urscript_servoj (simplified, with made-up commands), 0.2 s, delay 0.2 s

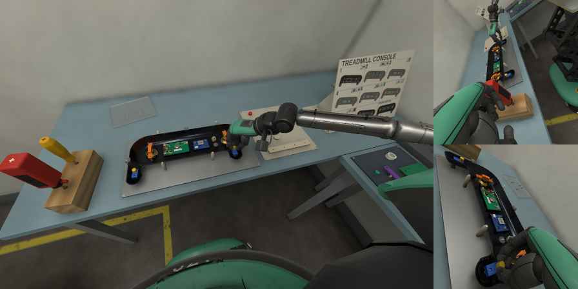R joints 67 74 -85 120 66 -34 8, 439 -186 58, 5 4 -100, 72 69 7, 5, tips 15 35 124, 24 56 125, 7 55 125, -10 42 59, -22 40 54. L joints 43 108 -46 98 141 -78 -87, 342 460 223, -1 0 -100, -26 97 0, 16, tips 17 -25 107, 17 -68 108, 6 -43 74, -10 -41 66, -21 -39 59. Torso joints 275. Base. Head -15 47. Camera 116 -20 516, 59 -18 -79, -25 -97 2
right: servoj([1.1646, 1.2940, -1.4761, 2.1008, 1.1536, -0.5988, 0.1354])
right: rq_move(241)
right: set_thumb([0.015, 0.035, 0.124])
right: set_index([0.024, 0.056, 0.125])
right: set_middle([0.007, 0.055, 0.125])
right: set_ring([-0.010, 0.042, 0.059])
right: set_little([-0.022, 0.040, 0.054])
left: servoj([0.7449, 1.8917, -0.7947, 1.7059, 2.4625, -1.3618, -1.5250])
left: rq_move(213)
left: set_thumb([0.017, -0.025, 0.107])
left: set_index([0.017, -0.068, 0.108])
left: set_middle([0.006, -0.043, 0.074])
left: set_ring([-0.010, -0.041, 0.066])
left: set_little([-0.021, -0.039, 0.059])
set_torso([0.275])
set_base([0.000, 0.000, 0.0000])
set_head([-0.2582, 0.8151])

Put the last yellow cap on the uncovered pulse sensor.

right: servoj([1.1566, 1.2890, -1.4793, 2.0944, 1.1431, -0.5909, 0.1382])
right: rq_move(255)
right: set_thumb([0.015, 0.040, 0.122])
right: set_index([0.023, 0.053, 0.125])
right: set_middle([0.006, 0.053, 0.124])
right: set_little([-0.021, 0.040, 0.054])
left: rq_move(214)
